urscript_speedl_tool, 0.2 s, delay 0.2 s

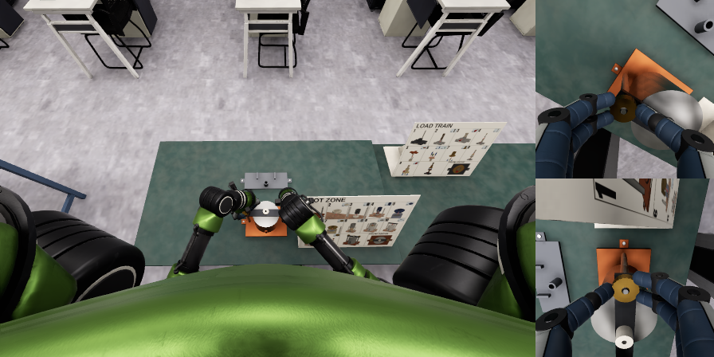R 71 778 211, 1 100 -2, 11 -2 -99, 21, tips 0 -20 144, 12 17 145, -12 18 145. L -84 777 209, -1 100 -1, 87 2 48, 22, tips 0 20 144, 12 -19 146, -12 -19 146. Base. Head 0 66. Camera 968, 0 91 41, 100 0 0

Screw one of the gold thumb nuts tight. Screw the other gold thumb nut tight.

speedl(in_tool([-0.001, 0.006, 0.001, -0.01, 0.01, 1.97]), a=5) # right
rq_move(243) # right
set_thumb([0.000, -0.014, 0.000]) # right
set_index([0.000, 0.011, 0.001]) # right
set_middle([0.000, 0.006, 0.000]) # right
speedl(in_tool([-0.003, -0.003, 0.002, 0.00, -0.01, 1.96]), a=5) # left
rq_move(243) # left
set_thumb([0.000, 0.005, 0.004]) # left
set_index([0.000, -0.005, 0.007]) # left
set_middle([0.000, -0.005, 0.006]) # left
set_base([0.000, 0.000, 0.00])
set_head([0.00, 0.00])
